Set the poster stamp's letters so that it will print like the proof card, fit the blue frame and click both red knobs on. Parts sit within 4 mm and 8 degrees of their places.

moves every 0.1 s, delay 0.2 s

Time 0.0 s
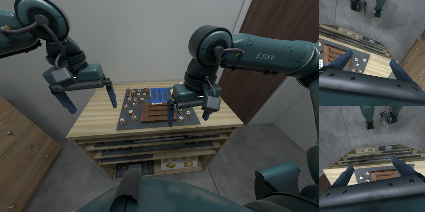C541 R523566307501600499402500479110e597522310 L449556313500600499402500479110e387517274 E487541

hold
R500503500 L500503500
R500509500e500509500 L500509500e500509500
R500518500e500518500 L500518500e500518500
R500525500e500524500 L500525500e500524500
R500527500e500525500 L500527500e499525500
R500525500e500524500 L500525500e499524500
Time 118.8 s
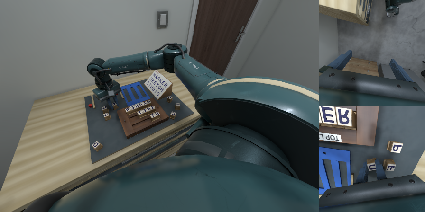C545 R440603351500600500434500425021e514538350 L367575210500600500548500412110e398535142 E454546

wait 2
R502497498500503500500
R507491496500508500500
R516479491500518499500
R525470486501529498500
R532467482501538498500
R537471479500543498500
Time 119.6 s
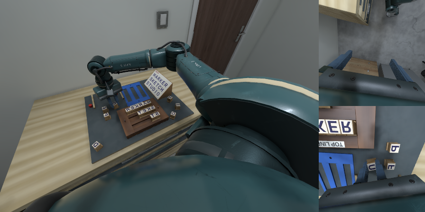C545 R443599350501600500424501434021e517536351 L367575210500600500548500412110e398535142 E454546

R539481478500545497500e529487502
R539491477499545497500
R539498477499546497500
R538499477498546497500
R538500477498545497500
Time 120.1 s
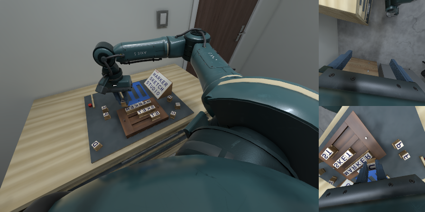C545 R461586339505600500400505504021e532528353 L367574210500600500548500412110e397535142 E454546

R537501477497544497500
R533503479497541498500e533502496
R528506483498535498500e527500495
R518509489499523499500
R509511494499512499500
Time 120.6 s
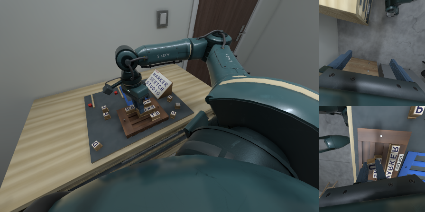C545 R481586327507599492433510573021e549529352 L367574210500600500548500412110e397535142 E454546

R503510498
R501507500
hold
hold
hold
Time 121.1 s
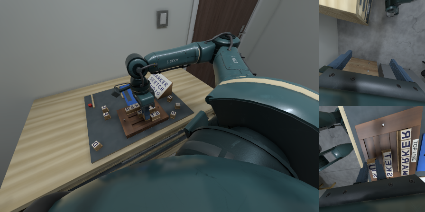C545 R486591324506599489452512587021e554531351 L367574210500600500548500412110e397535142 E454546

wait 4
R503503502500500499500
R506505504
R505506503500500499500
R502506501
R500506500
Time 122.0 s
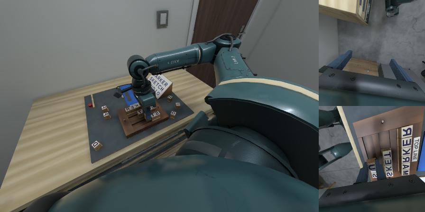C545 R487592325507599489452513587021e555531351 L367574210500600500548500412110e397535142 E454546

R499507500
R499505501
R499503502
R500503501505500503500
R501505500510500505500
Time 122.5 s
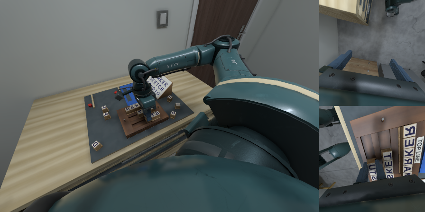C545 R487595325507599489451513586021e555533351 L367574210500600500548500412110e397535142 E454546

R502505501509500505500
R502503502
R501501502501500501500
hold
hold
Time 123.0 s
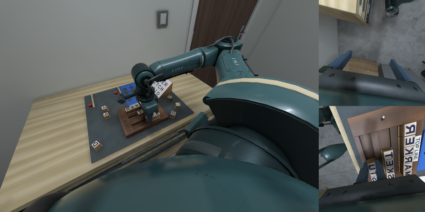C545 R488597325502600499451502587021e557533350 L367574210500600500548500412110e397535142 E454546

R500500501501500500510
hold
R500500500500500500500
hold
R500500500
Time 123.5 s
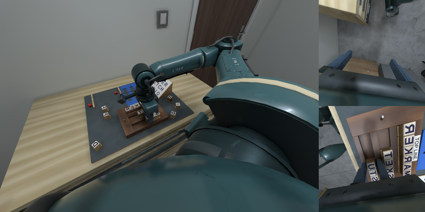C545 R488597325501600500451501587031e557533350 L367574210500600500548500412110e397535142 E454546

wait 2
R501497500500500500505
R500493500
R497486498500502500500
R491482495500505500500
R479485487500514500500
R465491479500523501500e455488508
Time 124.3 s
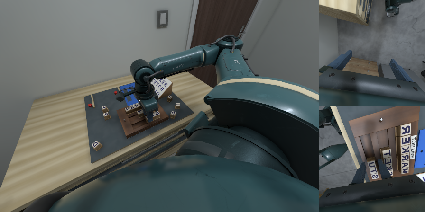C545 R488594325501600500452501588036e557532350 L367574210500600500548500412110e397535142 E454546

R454497472500530501500
R448499468499533501500
R446500466499535501500
R446500467500536501500
R447502468500536501500e436495483
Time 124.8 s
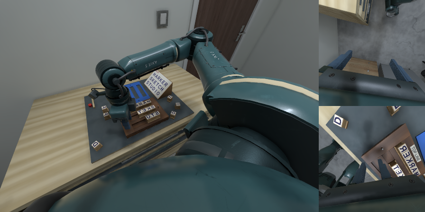C545 R466589312501600499498501600036e532527353 L367574210500600500548500412110e397535142 E454546

R449505469500534501500e441497479
R459509476500527501500e455501481
R471511483500519501500
R485509492499511501500
R494505497
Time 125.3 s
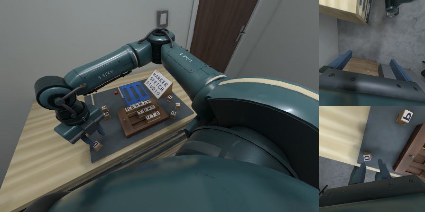C545 R442592297500600500552499585036e501526345 L367574210500600500548500412110e398535142 E454546

R499503500500501500500
hold
hold
hold
hold
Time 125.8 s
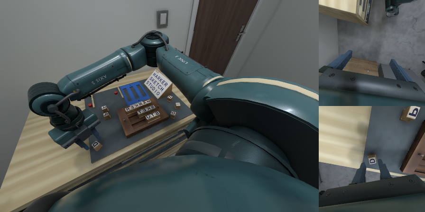C545 R439594296500600500558500582036e496528342 L367574210500600500548500412110e397535142 E454546

R500506501
R500513502
R500517502
R500515501
R500512500
R500508500
hold
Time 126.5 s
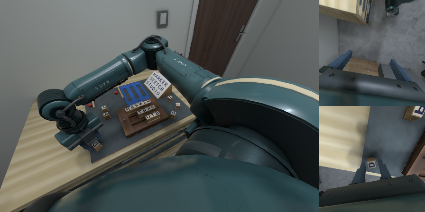C545 R439600296500600500558500582036e496531343 L367574210500600500548500412110e397535142 E454546

hold
R500500500500500501464
hold
hold
hold
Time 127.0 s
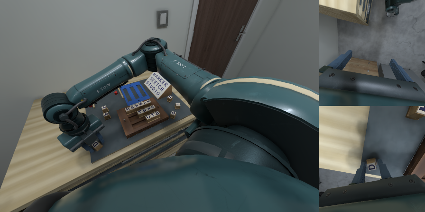C545 R439602296500600500558500582032e496532343 L367574210500600500548500412110e397535142 E454546

hold
hold
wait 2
R504495503500497500500
R511490507499491500500
R526480516498480501500
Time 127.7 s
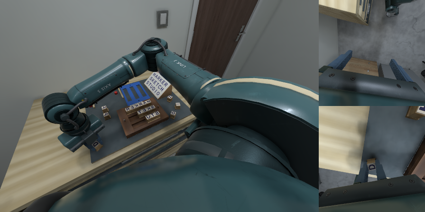C545 R439602297500600500557500582021e496532343 L367574210500600500548500412110e397535142 E454546

R540474524498470501500
R551477530497462501500
R557485533496458500500
R559494535496457498500
R557499533496458498500e568505503
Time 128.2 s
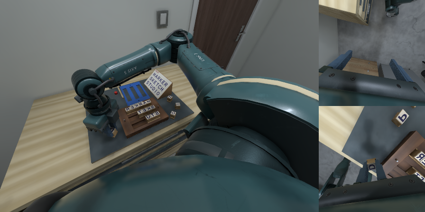C545 R457592307498600495512505599021e516528351 L367574210500600500548500412110e397535142 E454546

R547502527497465498500e553505498
R535502521498474498500e538503496
R519502512499485498500
R508502505499494499500
hold
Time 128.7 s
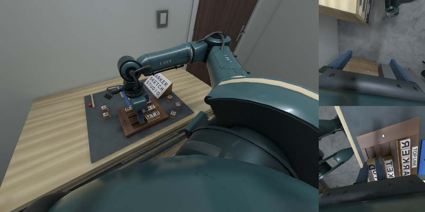C545 R481591321505599490454511588021e547530352 L367573210500600500548500412110e397535142 E454546

R500500500500500500500
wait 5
R501503501
R502507502499501499500
R502508501
R500507501499500500500
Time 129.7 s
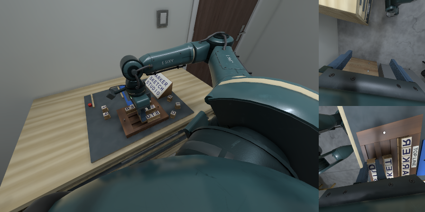C545 R482591322506599489451512587021e550531352 L367573210500600500548500412110e397535142 E454546

R499505501
R499503502501500501500
R500503501506500503500
R500505500510500505500
R501505501508500505500
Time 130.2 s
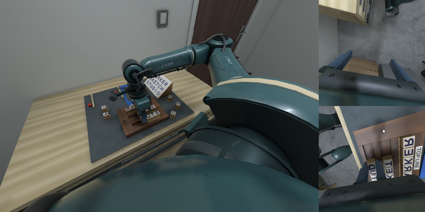C545 R483594322506599488452513587021e550532352 L367573210500600500548500412110e397535142 E454546

R502503502504500502500
R502502502
hold
hold
R500501501500500500510
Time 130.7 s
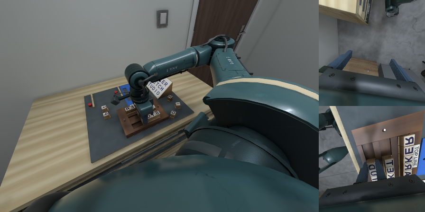C545 R483596322501600499451501587021e552532352 L367573210500600500548500412110e397535142 E454546

hold
hold
hold
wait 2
R500496500500500500505
R501492500
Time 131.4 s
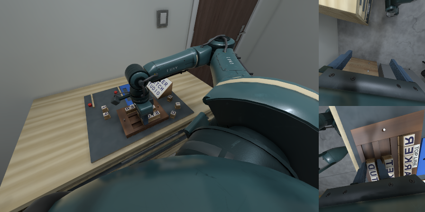C545 R483596323501600499451501587031e552533352 L367573210500600500548500412110e397535142 E454546

R501486500
R502482501500499500500
R509485506500493500500
R519492513500485500500
R532497522501475500500
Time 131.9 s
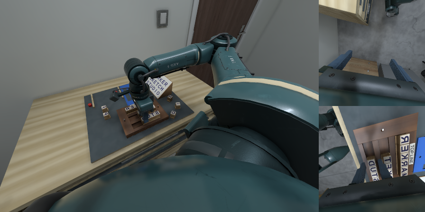C545 R484591323500600499451501587036e553531351 L367573210500600500548500412110e397535142 E454546

R543499530501466500500
R550500534501461500500
R553501535501459499500
R552503534501459499500
R549505532500461499500
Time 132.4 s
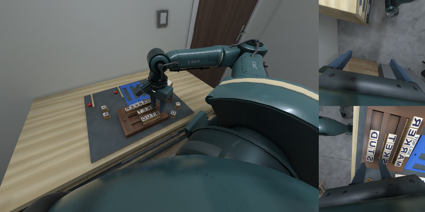C545 R501589335500600499416500554036e576534342 L367573210500600500548500412110e397535142 E454546

R540509526500468499500
R528511519501477500500
R514509510501487500500
R505506504
hold
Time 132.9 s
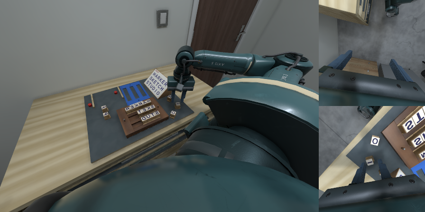C545 R523592349500600500400500497036e595538326 L367573210500600500548500412110e397535142 E454546

hold
hold
R500500500
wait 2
R499506499
R499512499500499500500
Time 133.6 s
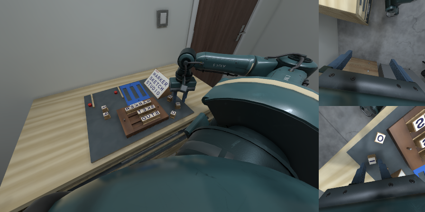C545 R525594350500600500400500493036e595538325 L367573210500600500548500412110e397535142 E454546

R499515499
R500515500
R500512500
R500508500
hold
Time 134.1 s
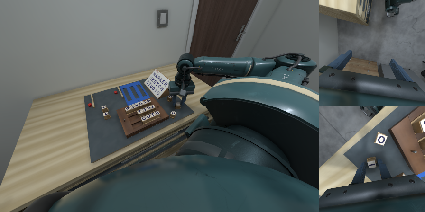C545 R525599350500600500400500492036e595538325 L367573210500600500548500412110e397535142 E454546

R500501500
R500500500500500500464
hold
hold
hold
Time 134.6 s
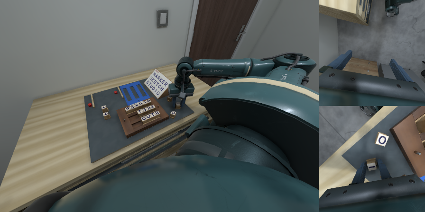C545 R525601350500600500400500492035e595538325 L367573210500600500548500412110e397535142 E454546

hold
hold
R499496500500501500500
R497490498500502499500
R488477492500509499500
R476467484500517499500
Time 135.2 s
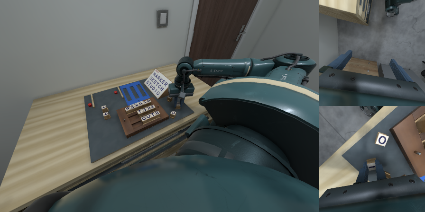C545 R524601350500600500400500492021e595538325 L367573210500600500548500412110e397535142 E454546

R461467475499526498500
R450474468498533496500e452488540
R445484464498538496500e440483542
R444493462498540497500e435480536
R444499462497540498500
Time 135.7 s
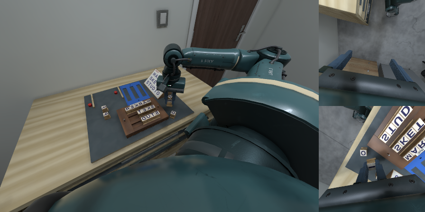C545 R510587340504600499404504527021e582536338 L367573210500600500548500412110e397535142 E454546

R445501464497538498500
R455504470497531499500
R467506478497524500500
R481511488498514500500
R493514496499506500500
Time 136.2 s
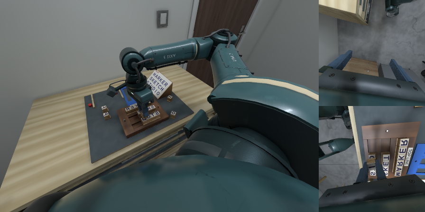C545 R483586322508599492441511580021e549528352 L367574210500600500548500412110e398535142 E454546

R499512500
R500507501
hold
R500501500
hold
